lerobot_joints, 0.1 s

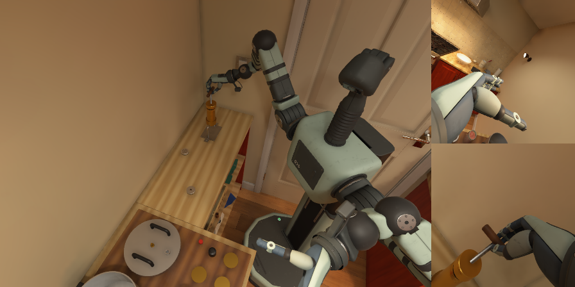R joints 165 32 -96 120 -72 11 -48, 276 -600 299, 42 -17 -89, 78 -43 45, 10, tips 13 24 105, 18 48 106, 3 46 106, -11 43 102. L joints 157 65 78 119 75 30 56, 501 310 631, 90 -44 1, -44 -90 4, 81, tips 13 10 103, 18 -89 104, 3 -89 105, -11 -90 102. Torso joints 824. Base. Camera 610 388 1078, -23 -62 -75, -94 35 0
{"right_j1.pos": 165.3, "right_j2.pos": 32.3, "right_j3.pos": -95.7, "right_j4.pos": 119.8, "right_j5.pos": -72.0, "right_j6.pos": 11.5, "right_j7.pos": -48.0, "right_grip.pos": 13, "right_thumb_x.pos": 12.8, "right_thumb_y.pos": 24.1, "right_thumb_z.pos": 104.7, "right_index_x.pos": 17.5, "right_index_y.pos": 48.0, "right_index_z.pos": 105.6, "right_middle_x.pos": 3.1, "right_middle_y.pos": 45.8, "right_middle_z.pos": 105.6, "right_ring_x.pos": -10.7, "right_ring_y.pos": 42.8, "right_ring_z.pos": 101.8, "left_j1.pos": 156.6, "left_j2.pos": 65.5, "left_j3.pos": 78.4, "left_j4.pos": 118.9, "left_j5.pos": 74.6, "left_j6.pos": 29.8, "left_j7.pos": 56.0, "left_grip.pos": 100, "left_thumb_x.pos": 12.6, "left_thumb_y.pos": 10.3, "left_thumb_z.pos": 103.3, "left_index_x.pos": 17.7, "left_index_y.pos": -89.0, "left_index_z.pos": 104.3, "left_middle_x.pos": 3.4, "left_middle_y.pos": -89.5, "left_middle_z.pos": 105.3, "left_ring_x.pos": -10.6, "left_ring_y.pos": -90.1, "left_ring_z.pos": 102.1, "t1.pos": 823.6, "forward.pos": 0.0, "left.pos": 0.0, "turn_left.pos": 0.0}

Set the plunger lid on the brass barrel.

{"right_j1.pos": 165.6, "right_j2.pos": 33.8, "right_j3.pos": -95.2, "right_j4.pos": 120.5, "right_j5.pos": -71.8, "right_j6.pos": 13.6, "right_j7.pos": -48.5, "right_grip.pos": 0, "right_thumb_x.pos": 13.0, "right_thumb_y.pos": 38.3, "right_thumb_z.pos": 100.7, "right_index_x.pos": 17.1, "right_index_y.pos": 39.1, "right_index_z.pos": 102.4, "right_middle_x.pos": 3.4, "right_middle_y.pos": 44.1, "right_middle_z.pos": 104.1, "right_ring_x.pos": -10.3, "right_ring_y.pos": 40.2, "right_ring_z.pos": 100.5, "left_j1.pos": 156.5, "left_j2.pos": 65.6, "left_j3.pos": 78.3, "left_j4.pos": 118.8, "left_j5.pos": 74.5, "left_j6.pos": 29.8, "left_j7.pos": 55.9, "left_grip.pos": 100, "left_thumb_x.pos": 12.6, "left_thumb_y.pos": 10.3, "left_thumb_z.pos": 103.3, "left_index_x.pos": 17.7, "left_index_y.pos": -89.0, "left_index_z.pos": 104.3, "left_middle_x.pos": 3.4, "left_middle_y.pos": -89.5, "left_middle_z.pos": 105.3, "left_ring_x.pos": -10.6, "left_ring_y.pos": -90.1, "left_ring_z.pos": 102.1, "t1.pos": 823.7, "forward.pos": 0.0, "left.pos": 0.0, "turn_left.pos": 0.0}
